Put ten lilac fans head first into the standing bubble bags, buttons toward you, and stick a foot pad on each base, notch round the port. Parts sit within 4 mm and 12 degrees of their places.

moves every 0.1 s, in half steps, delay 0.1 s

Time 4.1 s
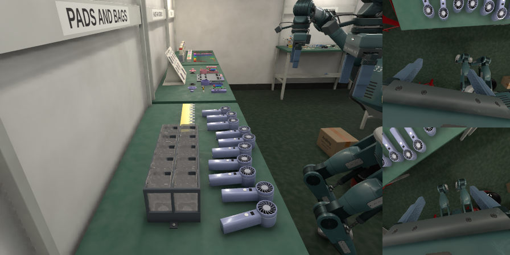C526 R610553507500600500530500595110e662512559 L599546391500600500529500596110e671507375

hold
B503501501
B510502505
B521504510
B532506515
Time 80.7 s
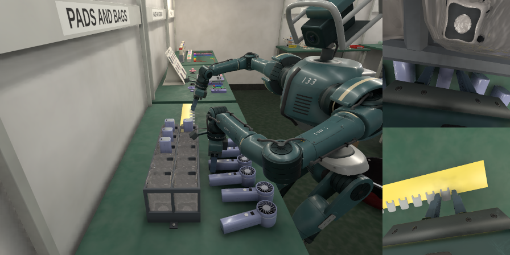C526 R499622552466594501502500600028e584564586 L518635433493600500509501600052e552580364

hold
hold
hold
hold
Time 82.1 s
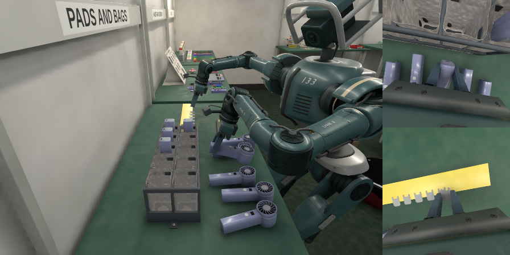C526 R499614544466594500497500600022e580562585 L518614433462592501508502600029e553569359

R497470435500488498500 L485422506502498534500
R499474434500488498500 L482422504502500536500
R499472434500490498500 L482422504500500537500
R499470433502490498500 L482422504500498537500
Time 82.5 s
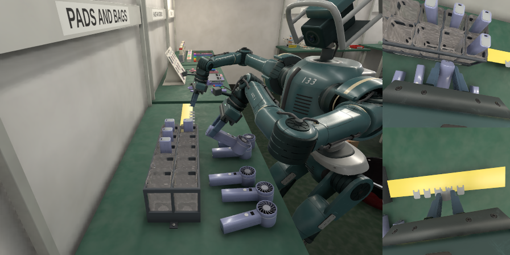C526 R498608530468595497489500599022e571556581 L515597434439579503506501600029e553562358

R499470434500488498500e459466473 L483422506502498534500
R499472434500488498500 L483422506502500536500
R499472434500490498500 L485422506500500537500e503464503
R499472434500490498500 L485424506500498537500e501464506
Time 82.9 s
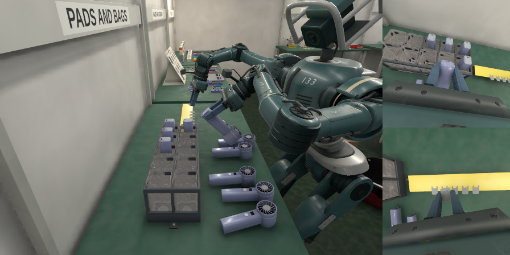C526 R498601515470595495481500598022e562549576 L511580435420559503505502600029e553556359

R499470434500488498500 L481434504502498536500
R497470435500490498500 L477448505502500536500
R497470433500490498500 L470462503502500536500
R499472434500488498500 L467474501502498534500
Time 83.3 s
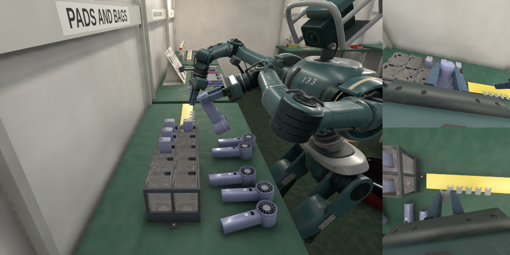C526 R497595501472596493474500597022e554543568 L507565437406535503504502600029e553550360

R499472434500488500500e469470456 L464486502500498535500
R499470434500490500500e470468451 L462494503500500537500
R501472440500490498500e475472454 L461498501502500536500
R500476449500492498500 L464498502502500534500e494520508
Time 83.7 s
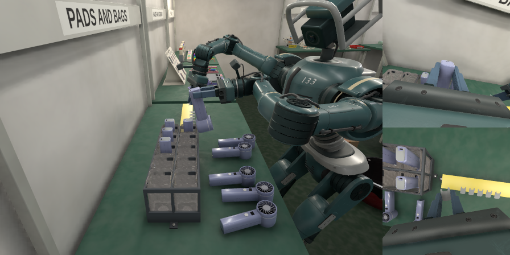C526 R497589487473596491466500594022e546537558 L499562437400509503503502600029e552553360

R499484461500494500500 L472498502500500529500e494510512
R499490476500496500500 L484498502500500518500e496506509
R499494488 L492498502500500510500
hold
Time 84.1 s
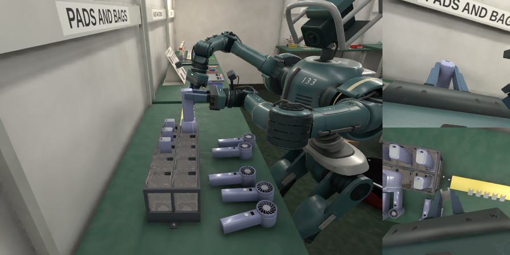C526 R497585478474596489462500592022e543533551 L493562438401488503502501600029e551556362

hold
hold
hold
L500518498
L500538498
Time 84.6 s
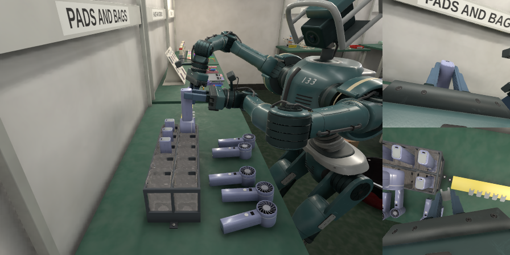C526 R497584478474596489461500592022e543533551 L493562438401487503503501600029e551558362

L500560498
L500574500e494536508
L500582502e494536512
R499500496 L500582502498500500500
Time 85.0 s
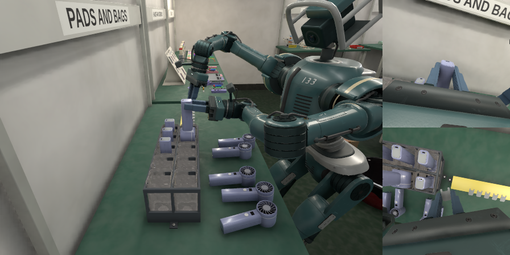C526 R497584478475596489461500592022e543533551 L493576438401486503503501600029e550565363

R497500480500506500500 L502582500
R496500458502512500500 L502576498e500544510
R493502432502520500500 L500560500e500530508
R492502414500526500500 L500544500500500498500e500520508
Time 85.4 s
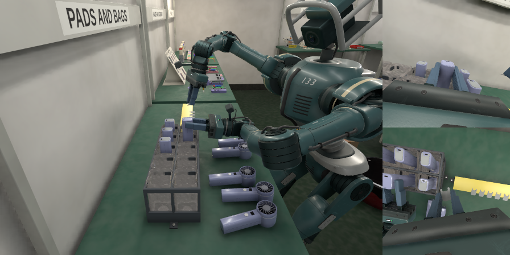C526 R496584473474596491465500594022e541532547 L493591438401486503503502600029e550573365

R490502404498530500500 L500532500
R492502401498530500500 L500522500
R490504404500528500500 L500512500
R492502410500526500500
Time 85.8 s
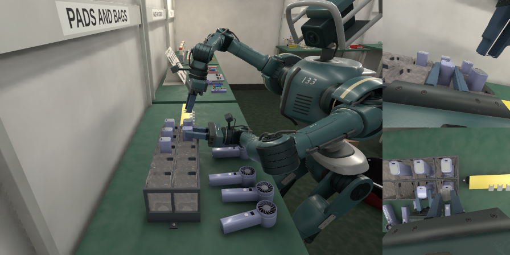C526 R494585454474596496486500599022e534528526 L493598438401487503503502600029e550577366

R494500428498522500500
R495502452498514502500e502496444
R497500476500508502500
R500498492500502500500
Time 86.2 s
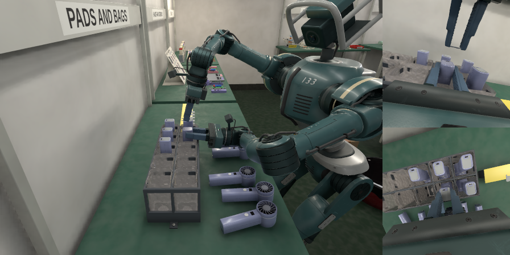C526 R492585438473596500502500600022e532528508 L493599438401487503503502600029e550577366

R500500500
hold
hold
hold
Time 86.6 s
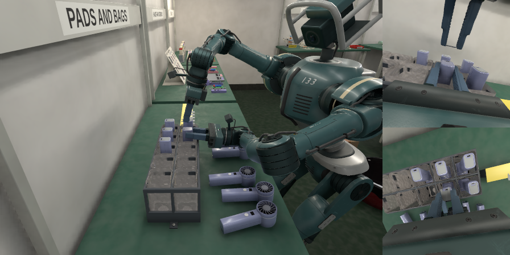C526 R492585437473596501503500600022e532528507 L493599438401487503503502600029e550577366

R504514501
R507530503
R507534503
R506528501
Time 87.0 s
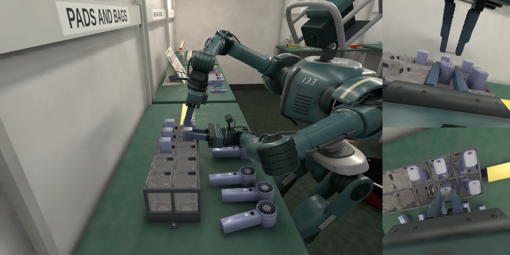C526 R493589437473596501503500600022e532529507 L493599438401487503503502600029e550577366

R504522499
R502518500500502500510
R500508500500502500505
R500502500
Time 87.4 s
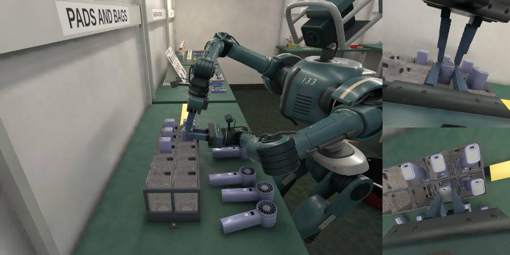C526 R494594437473596501504500600032e531531508 L493599438401487503503501600029e550578366

hold
hold
R500498502
R500494500
R500492500
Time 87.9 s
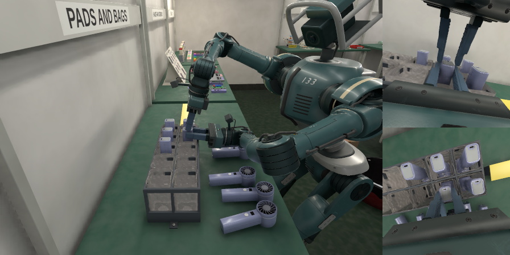C526 R494593437473596501503500600027e531531508 L493599438401487503503502600029e550577366

hold
hold
hold
R492500500500500500486
R485502499
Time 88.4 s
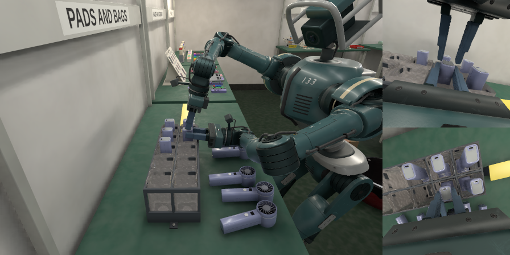C526 R494593437473596501503500600026e531531508 L493599438401487503503502600029e550577366

R487506499
R494510499
R496514501
R498516500
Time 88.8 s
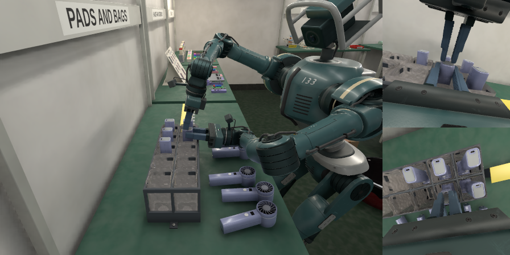C526 R492593437473596501503500600013e530532507 L493599438401487503503502600029e550577366

hold
hold
R498496500
R498476500e508484498 L500500500500500500500
R498458500 L500500500
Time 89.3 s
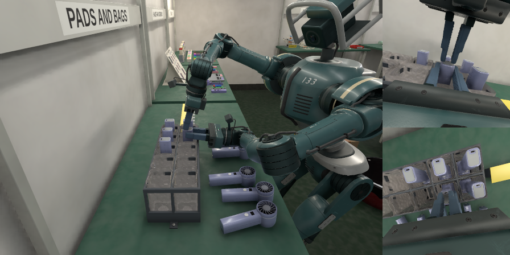C526 R492593437473596501503500600013e530532507 L493599438401487503503502600029e550578366

R502456500 L500502500500500500510
R500474500
R500490500
hold
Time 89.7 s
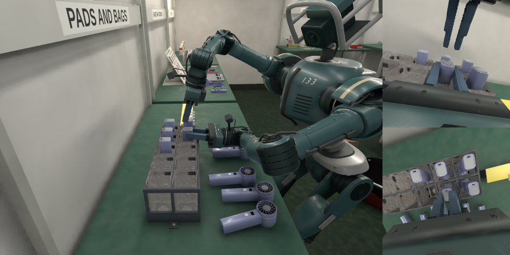C526 R491586437473596501503500600013e532528507 L493599438401487503503502600029e550578366

L500502500500500500503
hold
hold
hold
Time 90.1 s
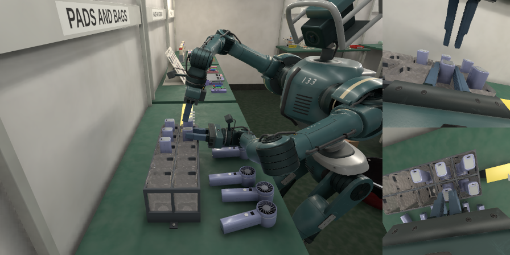C526 R491586437473596501503500600013e532528507 L493599438401487503503502600032e550578366

hold
L500498500500500500510
hold
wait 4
R501500512500500500515 L522498499
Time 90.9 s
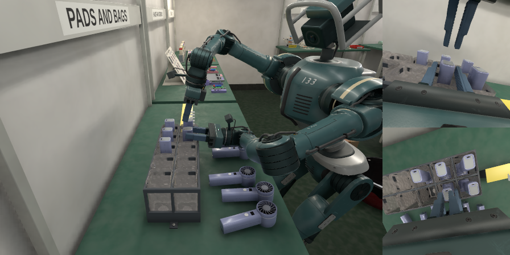C526 R491586437473596501503500600013e532528507 L493599438401487503503502600042e550578366

R500500527 L545498500500500500510e502502498
R500498543 L553500506500500492500e500502502
R502500555500498502500 L546502512500500484500e499502504
R503500565501498504500 L533510517500500473500e497502507
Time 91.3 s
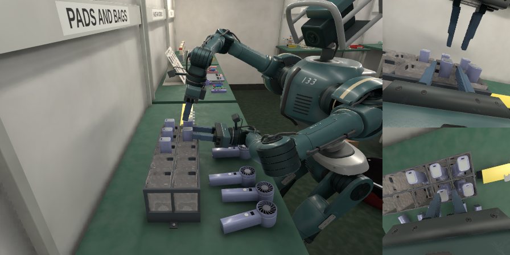C526 R492585444473596501503500600028e533527515 L502598438400491503503501600052e550578366

R502500571 L519516522500500465500e494498512
R503500573498500502500 L514516524499498461500
R503500573498500502500 L514516525499498461500
R502500571501500504500e521498565 L516518525501500461500
